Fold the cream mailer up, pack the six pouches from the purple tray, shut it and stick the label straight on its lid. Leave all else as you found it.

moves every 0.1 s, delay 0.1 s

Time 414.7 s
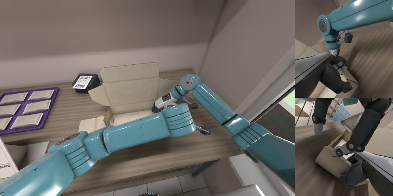C548 R519631340500600500400500493005t515539621i521558624m505561624e583594288 L524613318500600502495502400040t515481624i521425625m504426625e453584278 E489548

L497508500e495498502
Rt505527488i498478490m500487495 L496510499m500499501e493498502
L494512499m500498502e492499502
L493514498e493501501
L495514498498500501500m499497504e495502500
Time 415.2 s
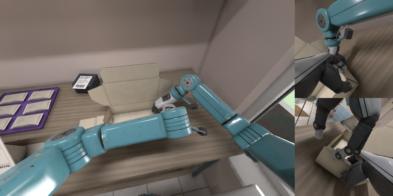C548 R519631340500600500400500493003t516541622i523558624m505560624e583594288 L523616318501600503497503400039t515481624i521425625m505427623e450582280 E489548

hold
Rt505527486i497477488m500486493 Lm499497505
Lm499496505
Rt505524488i498479490m500487493 Lm498495506
Rt505518492i500484493m501489494
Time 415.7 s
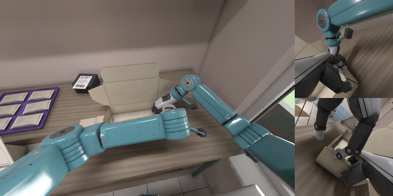C548 R519631339500600500400500493003t515541622i520558625m504560624e583594288 L523616318501600505496505400039t515481624i521425625m505427623e449581281 E489548

Rt505514495i502487495m501491495 L495514498m498495506
Rt505511496i503490496m501492496 Lm498494505
Rt503509497m500493496
Rt502508497i499491496m500493497 Lm498493505
Rt502507498i499492497m500494497
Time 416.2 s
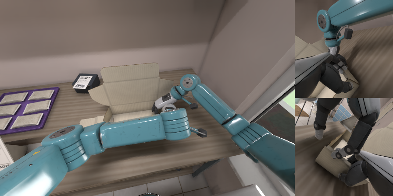C548 R519631340500600500400500493005t516539623i521558625m504560624e583594288 L523616318501600505496505400039t515481624i521425625m504427625e449581281 E489548

Rt502506498 Lm498492505
Ri500493497
Rt502506498i500494498
Rm501495498 Lm499491504
Rt502505498
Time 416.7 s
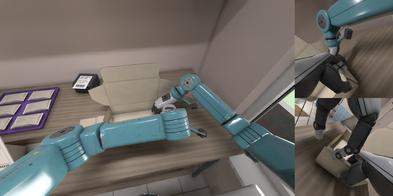C548 R519631340500600500400500493005t516538623i521558624m504560624e583594288 L523616318501600505496505400039t515481624i521425625m504427625e449581281 E489548

hold
Rt502506499i499493498m500494498 Lm499491504
R501500501
Rt502510497i500491497m500493497 L495511499m498490504
Rt503522490i500483493m500489495 L494492500e494486509
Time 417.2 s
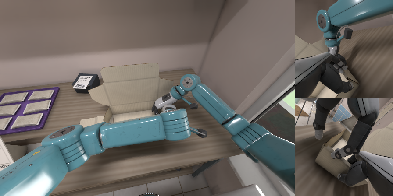C548 R519631340500600500400500493006t516538623i520558625m505560625e583594288 L523616318501600505496505400040t515481624i521425625m504426625e449581281 E489548

Rt504530484i499477489m500486493 L490473501497501500500e487467520
Rt504531484 L480469503500508499500m500499500e469462521
R501500499t504532483i498477489m501486493 L468481503501515499500m501507497e451473512
R504500500 L461492504501519499500m502508497
R509500501500499500500 L459497505502520500500
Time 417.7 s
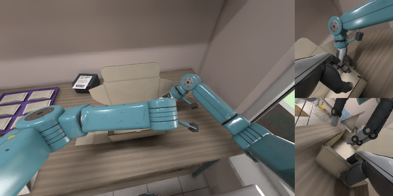C548 R519630340500600500400500493003t516539623i522556624m504558624e583594288 L514606319501600505485505401043t515481624i521425625m503420628e436568288 E489548

R514500501 L458499505503519499500
R517500500500499500500 L456501505503519499500m500501499
R519500501500498499500 L452503506502519499500
R520499501 L449504509502519498500
R521499502500498500500 L447505509502518498500
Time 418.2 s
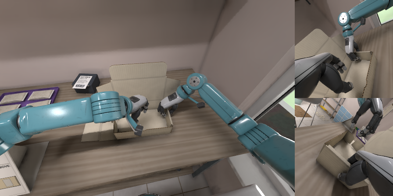C548 R527630340500600500400500491003t516539623i520556625m506557624e587592286 L491605322505600508451510413040t515481624i521425625m504426625e405565280 E489548

R521500501 L450505508502516498500
R521501501500498500500t504533482m499489494 L469504506502510499500
R520501501 L489502503
R520501501499498499500
R518500501
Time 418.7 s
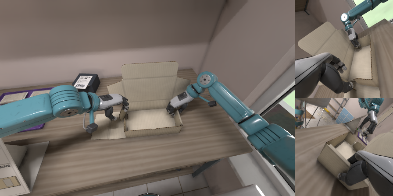C548 R538630341500600501401500488003t516539623i520557625m504557624e594590285 L471607325509599510433514427040t515481624i521425625m504426625e387561267 E489548

R515499502500499500500
R512500501
R507500500
hold
R500500500
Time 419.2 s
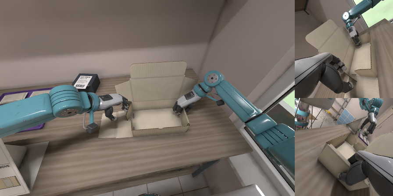C548 R545630341500600500401500486003t516539623i520557625m504556624e596589284 L471607325509599510433514427040t515481624i521425625m504426625e387561267 E489548

hold
Rt502525488i500482492m501492496
Rt500509497i500494498m500497499
Rt500499500i501500500m500501500
Rt500499500i501501500
Rt500499500i500502500m500502500
Rt500499500i500502500m500502500
Rt500494500i500505500m500506500
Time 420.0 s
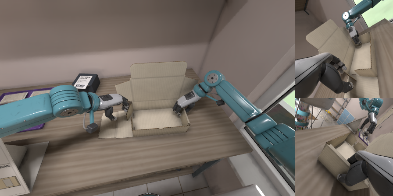C548 R545630341500600500401500486008t516536624i519559625m504559624e597589284 L471607325509599510433514427040t515481624i521425625m504426625e387561267 E489548

Rt499492500i501506500m500508501
Rt499492500i502506500m500508501
Rt499497500i502505500m500503501
Rm500499500
Rt500503500i501500500m500499500
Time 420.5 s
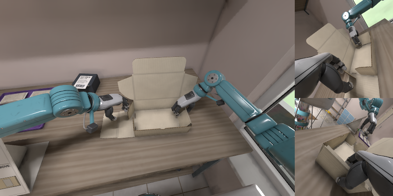C548 R545630341500600500401500486026t515527624i521568625m504568625e597589284 L471607325509599510433514427040t515481624i521425625m504426625e387561267 E489548

Rt501510498i500493498m500498499
Rt501518495i499487497m500495498
Rt502523492i499484495m500493497
Rt501516494i499488496m500495498
Rt501507498i499492498m500498500
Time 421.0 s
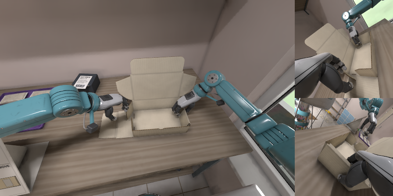C548 R545630341500600500401500486009t515539622i521562624m504563623e597589284 L471607325509599510433514427040t515481624i521425625m504426625e387561267 E489548

Rt501501501i499496500m500501501
Rt500497501i500498500
Rt500498501
Rt500498501i500498500m500500501
Rt500499501i500499500m500501501
